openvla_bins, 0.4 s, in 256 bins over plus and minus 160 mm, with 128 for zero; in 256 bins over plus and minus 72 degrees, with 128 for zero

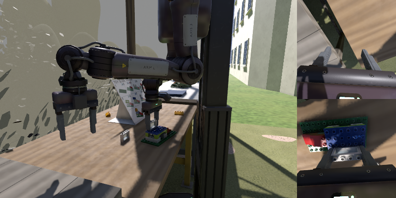R 18 127 891, 1 98 19, -55 17 -82, 63. L -203 96 534, 1 98 19, 79 -12 60, 75. Base. Camera 1106, -1 -98 -19

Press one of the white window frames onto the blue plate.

128 128 128 128 128 128 174 128 128 128 128 128 128 173 128 128 128
